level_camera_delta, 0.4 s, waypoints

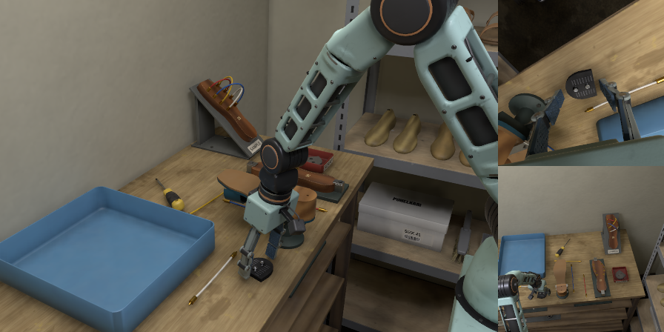R 22 631 800, -15 98 14, -67 1 -75, 78. Base. Camera 657, 0 45 89, 100 0 0

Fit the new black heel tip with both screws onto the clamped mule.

R501500500500500500475
